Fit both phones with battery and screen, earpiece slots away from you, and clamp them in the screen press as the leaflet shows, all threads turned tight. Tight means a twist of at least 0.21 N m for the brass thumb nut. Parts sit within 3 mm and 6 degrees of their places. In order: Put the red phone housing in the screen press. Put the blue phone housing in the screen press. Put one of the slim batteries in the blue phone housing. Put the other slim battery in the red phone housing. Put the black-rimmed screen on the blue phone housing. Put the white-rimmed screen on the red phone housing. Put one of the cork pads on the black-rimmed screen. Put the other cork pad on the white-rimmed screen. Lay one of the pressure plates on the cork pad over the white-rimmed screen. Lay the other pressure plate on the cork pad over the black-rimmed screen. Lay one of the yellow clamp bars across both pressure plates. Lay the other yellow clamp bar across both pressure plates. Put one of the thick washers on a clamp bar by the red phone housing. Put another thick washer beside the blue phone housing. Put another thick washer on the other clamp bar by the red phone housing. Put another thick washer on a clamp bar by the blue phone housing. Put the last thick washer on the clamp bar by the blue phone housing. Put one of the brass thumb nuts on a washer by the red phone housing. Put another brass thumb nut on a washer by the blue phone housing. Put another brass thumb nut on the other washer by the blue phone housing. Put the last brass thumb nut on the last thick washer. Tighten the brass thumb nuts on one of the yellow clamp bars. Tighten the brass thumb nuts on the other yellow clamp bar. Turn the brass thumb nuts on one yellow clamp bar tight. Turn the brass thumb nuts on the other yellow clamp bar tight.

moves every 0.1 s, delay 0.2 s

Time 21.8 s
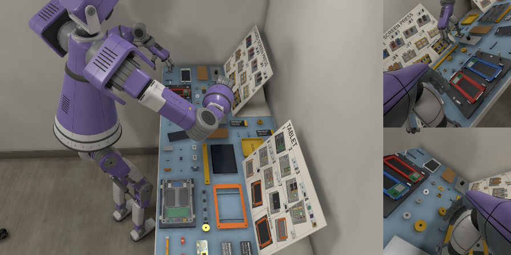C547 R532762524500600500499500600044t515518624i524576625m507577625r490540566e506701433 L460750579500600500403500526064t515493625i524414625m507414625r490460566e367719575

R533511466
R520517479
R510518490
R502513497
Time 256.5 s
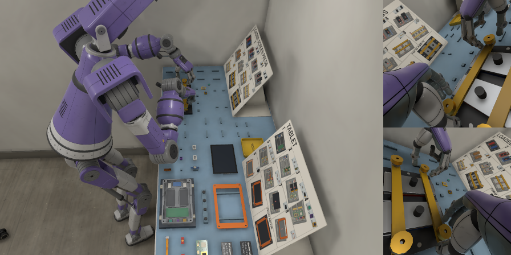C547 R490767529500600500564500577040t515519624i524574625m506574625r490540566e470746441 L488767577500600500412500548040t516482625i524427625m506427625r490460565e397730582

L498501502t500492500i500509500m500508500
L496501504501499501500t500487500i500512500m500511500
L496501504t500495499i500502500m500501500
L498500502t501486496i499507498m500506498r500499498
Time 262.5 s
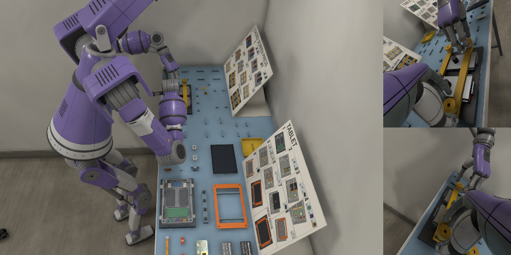C547 R470765528500600500497500600038t515520624i524573625m506573625r490540566e477742435 L470765578500600500433500575038t515480625i523426626m506427626r490460566e385725587

R502500486 L490500511
R510501487 L484500503
R514501493 L486500495i501503499
R517501497m499491498 L486501491500500501500i501508499
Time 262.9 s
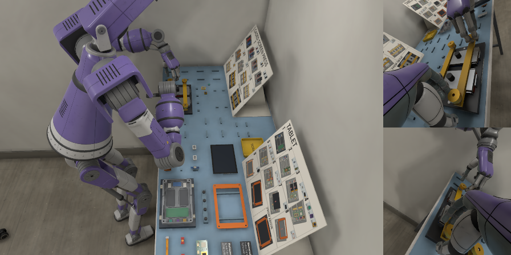C547 R468765525500600501496499600042t515520624i524573625m507581627r490540566e476742431 L469765582501600500433500574041t515480625i523420626m506427626r490460566e384724588

R518501498i499499500m499488498 L487501491i501510499
R519501500i498494500m499487498 L487501488i500510499m501504499
R516501504i497490499m499491498 L490501486i499508498m501508498
R505501511i497487499m500500499 L503501488i499501500m501510498
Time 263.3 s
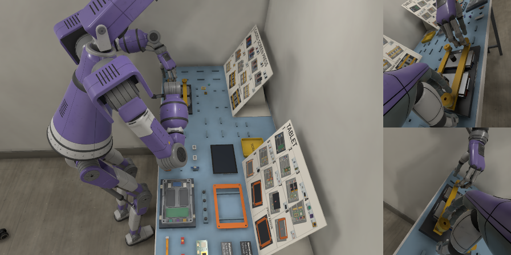C547 R475765525500600501496499600042t515520624i526582626m506571625r490540566e479740430 L465765578500600500433500574041t515479624i524428625m506420627r490460566e379723588

R491501516i498489499m500504501 L517500493i500497501m500508498
R477500510i499496499 L525500508m500502500
R471500499i501501500 L522500520i500498500m500498500
R480500488i501504500 L507500521
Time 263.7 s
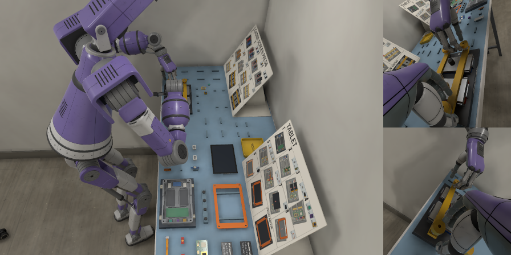C547 R472765529500600500497500600035t515520624i523569625m506572625r490540566e478742435 L469765576500600500433500574036t515479625i524428626m506430625r490460566e384725587

R496500483i501504501 L491500514
R509500488 L485500503
R515501493m500496499 L485500496
R518501497m499491498 L486501491i501507500
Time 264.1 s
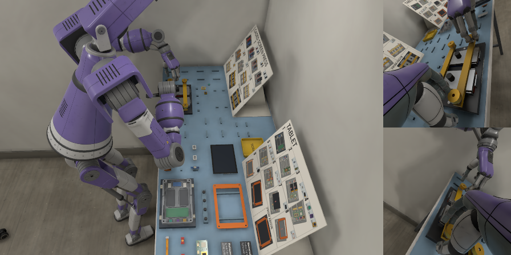C547 R468765525500600501496499600042t515521624i524573625m507581627r490540566e476742431 L469765582500600500433500574040t515479625i523421626m506427625r490460566e384724588

R518501498m499488497 L486500490i501510499
R519501500i498494499m499487497 L487501488i500511499
R516501504i497489499m500491498 L490501486i499508499m501508499
R505501511i498487498m500500501 L503501488i499501500m500510499
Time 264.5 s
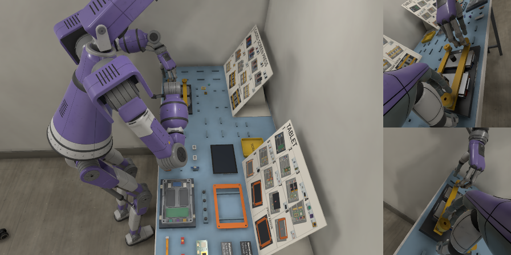C547 R474765525500600501496499600041t515520624i525582626m506571624r490540566e479740430 L465765578500600500433500574040t515479624i524428625m506420626r490460566e379723588

R492500517i499489498m500504501 L517500493i500497500m500508499
R478500510 L524500508m500501500
R471500499i500500501 L522500520m500498500
R480500487i500504501 L507500521
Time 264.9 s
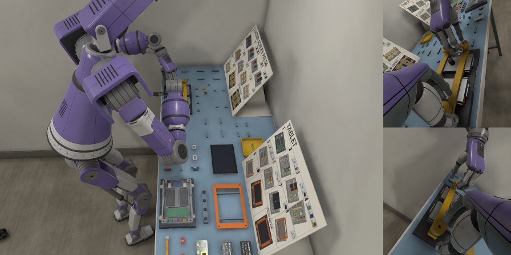C547 R472765529500600500497500600035t515520624i523569624m506572625r490540566e479742436 L469765576500600500433500574036t515479625i524428625m506429625r490460566e384725587

R497500483 L491500513
R509500488i500503500 L484500503
R514501494 L485500496
R518501497m500491499 L486501491i500507500
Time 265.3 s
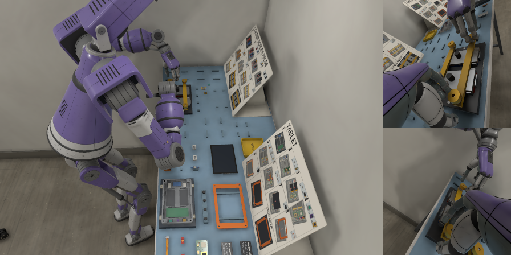C547 R468765525500600501496499600041t515521624i523572625m507581626r490540566e477742431 L469765582500600500433500574040t515479625i524420626m506427625r490460566e384724588

R518501498i500499500m500488498 L487500490i500510500
R519501500i499494500m500488498 L487501488i499510499
R517502503i498489500m500491498 L490501487i499508499m501508499
R506501511i498488499m500499500 L503501489i500501500m501509499
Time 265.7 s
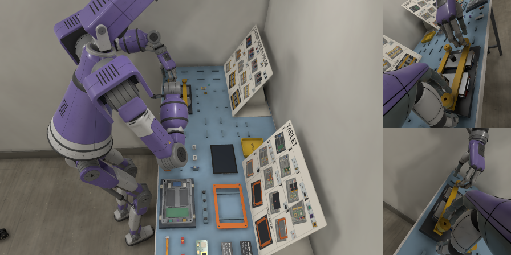C547 R474765525500600501496499600041t515520624i525582626m507571625r490540566e479740430 L465765578500600500433500574040t515479624i524428626m506420626r490460566e379723588

R491500516i498489499m500503501 L517500493i500497500m500508498
R477500511m500504501 L525500507m500503499
R471500499i500501500 L522500520m500499500
R481500488i501504500 L506500521m500497501
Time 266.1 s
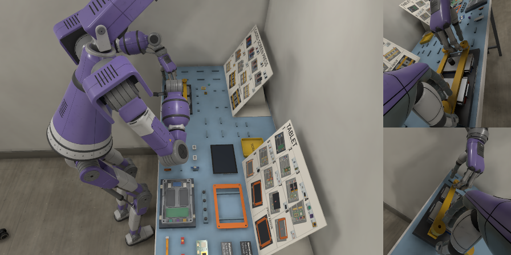C547 R472765529500600500497500600035t515520624i523568625m507572625r490540566e479742435 L469765576500600500433500574036t515479625i524428625m506430624r490460566e384725587

R497500483m500501500 L491500514
R510500487i501503500 L484500503
R514501493 L486500495
R517501497m498491498 L486501491i501507500
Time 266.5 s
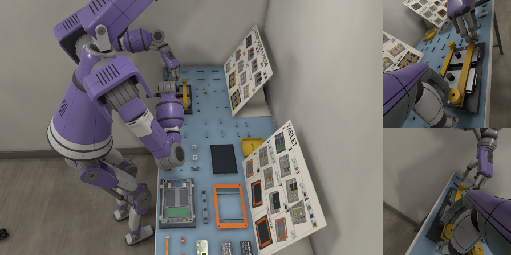C547 R468765525500600501496499600041t515521624i524573625m508581627r490540566e477742431 L469765582500600500433500574041t515479625i523420626m506427625r490460566e384724588

R518501498m498488498 L487500491i501510500
R519501500i498494500m499487498 L487501488i500511499m501504499
R517501504i497489500m500491498 L490501486i499508499m501508498
R506501512i497487499m500499500 L503501488i499501500m501510498
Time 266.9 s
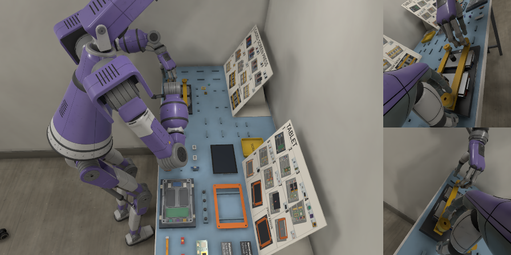C547 R474765525500600501496499600042t515520624i526583626m506572625r490540566e480740430 L465765578500600500433500574041t515479624i524428626m506419627r490460566e379723588

R491501517i498489499m500504501 L517500493i500497500m500508498
R477500510i499497499 L525500508m500501500
R472500498i500502500 L522500520m500498501
R481500488i501504500 L507499521i500499500
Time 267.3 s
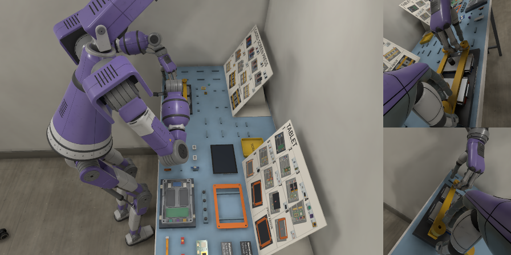C547 R472765529500600500497500600035t515520624i523569625m506572625r490540566e479742435 L469765576500600500433500574036t515479625i524428625m507429624r490460566e384725587

R497500483 L490500513
R509500487 L484500503
R514501493m500496499 L485501495
R517501497m500490498 L486501491i500507500
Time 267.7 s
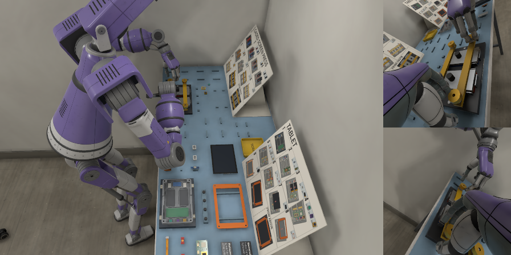C547 R468765525500600501496499600042t515521624i524573625m507582627r490540566e477742431 L469765582500600500433500574040t515479625i523420626m507427625r490460566e384724588

R518501498m500488497 L487501491i500510500e487501497
R519501500i498494500m500487497 L487501488i500510499m500504499
R517501504i497489500m500490498 L490501486i499508499m500508498
R505501511i498487499m500499500 L503501488i500501500m500510498
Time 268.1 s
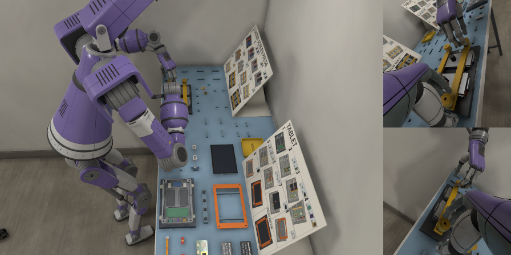C547 R474765525500600500496499600042t515520624i525582626m507572624r490540566e480740430 L465765578500600500433500574041t515479624i524428626m506420627r490460566e379724587

R491500516i499489499m500504501 L517500493i500498500m500508498
R477500511 L525500508i500497500m500501500
R471500499i500499500 L522500520m500498501
R481500488i500504500 L507500521m500497501
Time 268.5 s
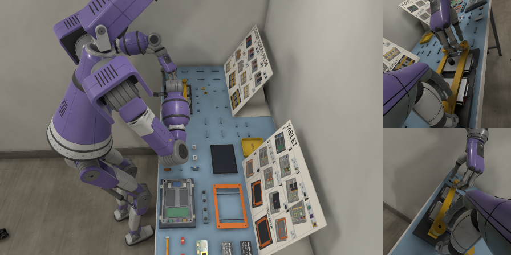C547 R472765529500600500497500600035t515520624i523568625m507572625r490540566e479741435 L469765576500600500433500574035t515479625i524428625m506430624r490460566e384725587

R497500483i501505500 L491499513
R510500488 L485500503
R514501493 L485500496
R517501497m498491499 L485501491i501507500
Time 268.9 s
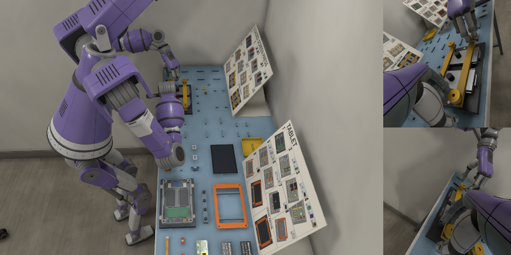C547 R468765525500600501496499600041t515521624i524573625m508581626r490540566e477742431 L469765582500600500433500574040t515479625i523421626m506427625r490460566e384724588

R518501498i499499500m498488498 L486501490i501510500
R519502500i498495500m499487498 L487501488i500511499m501504499
R517502504i497490500m500491498 L491501487i499508499m501509498
R506501511i497487499m501500500 L504501488i499500500m501510498
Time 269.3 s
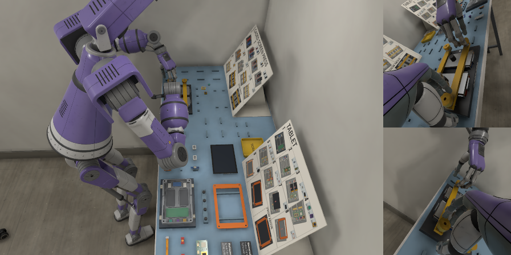C547 R474765525500600501496499600041t515520624i525582626m506571625r490540566e480740430 L465765578500600500433500574041t515479624i524428626m506419627r490460566e379724587

R493500517i498489499m500504501 L516500491i500497500m500509498
R487499512i500497499 L517500500m500503499
R487500502i501502500 L511500507i500498500m500498501
R492500497i501504500m500501500 L505500507m500497501
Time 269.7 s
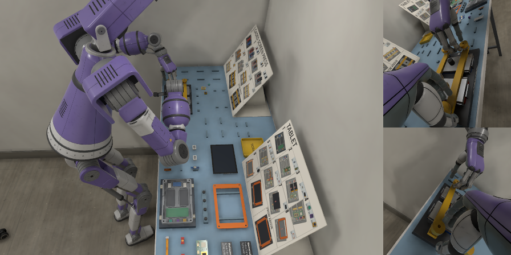C547 R474765530500600500497500600035t515520624i523569625m506572625r490540566e480741435 L468765575500600500433500574035t515479625i524428625m506430624r490460566e383725587

hold
hold
R500500500
R498500500 L501500501
R490501499 L506500507
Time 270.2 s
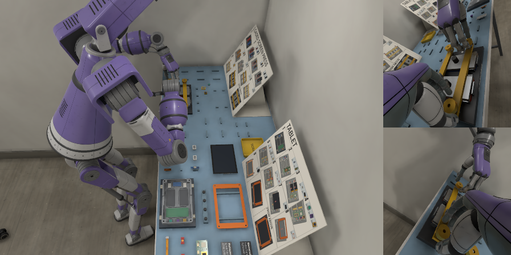C547 R472765529500600500497500600038t515521624i524573625m506573625r490540566e479741435 L470765577500600500433500574037t515479625i524427625m506427625r490460566e384725587

R483501497 L510501514
R489501491 L502501515
R500500485 L490500511
R510500487 L484500503
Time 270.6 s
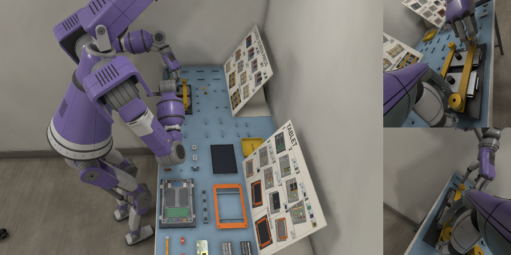C547 R467766527500600500497500600038t515521624i524573625m506573625r490540566e477742434 L472766581500600500433500574037t515479625i524427625m506427625r490460566e387725587

R513501493 L485500496
R516501497m499491498 L486501491i501508499
R518501498i500499500m499488498 L486500490i501511499
R519501500i499495500m499488498 L487501488i500511499
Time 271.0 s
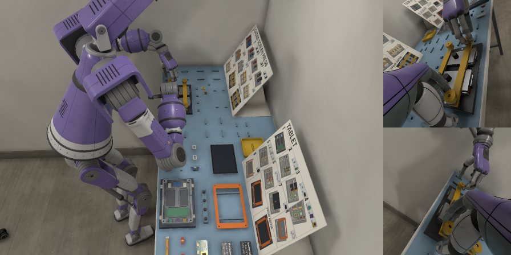C547 R471765525499600501496499600044t515521624i525578625m507581626r490540566e478741430 L467765580501600500433500574043t515479624i524419626m506423626r490460566e381724588

R517501504i497490500m500491498 L490501487i499509499m501508499
R505501511i497488499m501500500 L503501489i499501500m501510498
R492501517i498489499m500503501 L517500493i500497500m500509498
R477500510i500497500m500504501 L524500507m500503499
